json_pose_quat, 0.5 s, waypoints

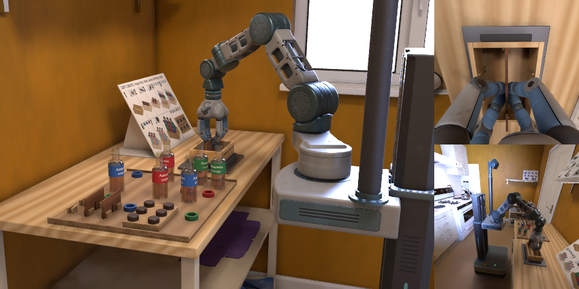R 490 -367 877, 0 -2 -100, 72 -70 1, 4, tips 0 -12 156, 11 0 157, 0 11 157, -12 0 157. Base. Camera -69 1365 1331, 29 -93 -25, -95 -30 1
{"arm": {"position": [0.490, -0.367, 0.877], "rotation": [0.008, 0.921, 0.389, -0.002], "gripper": 0.004, "thumb": [0.000, -0.012, 0.156], "index": [0.011, 0.000, 0.157], "middle": [0.000, 0.011, 0.157], "ring": [-0.012, 0.000, 0.157]}, "base": [0.000, 0.000, 0.000]}

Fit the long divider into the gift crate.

{"arm": {"position": [0.489, -0.367, 0.864], "gripper": 0.000, "thumb": [0.000, 0.007, 0.145], "index": [-0.022, 0.001, 0.132], "middle": [0.000, -0.022, 0.131], "ring": [0.022, 0.001, 0.131]}}
